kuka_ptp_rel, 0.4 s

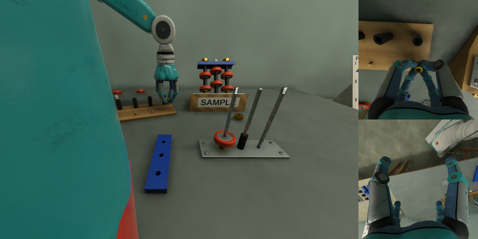R joints 123 57 -89 87 125 -98 -35, 447 -184 368, 0 0 -100, 0 100 0, 126, tips 0 -73 123, 72 0 123, 0 72 123, -72 0 123. L joints 94 104 -118 121 -88 59 63, 319 477 50, -1 0 -100, 84 54 0, 11, tips 0 12 123, 12 0 123, 0 -12 122, -13 0 123. Torso joints 447. Base. Head 58 30. Camera 125 77 215, 46 74 -50, 85 -53 0

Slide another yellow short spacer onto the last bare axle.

R: PTP_REL {A1 -0.02, A2 -0.06, A3 -0.01, A4 -0.09, A5 -0.01, A6 -0.01, A7 -0.03}
L: PTP_REL {A1 6.83, A2 -6.61, A3 8.85, A4 5.41, A5 5.77, A6 9.85, A7 7.81}
L: GRIP(0.0)
L: SET_ring({ring_x 0.5, ring_y 0.0, ring_z -1.0})
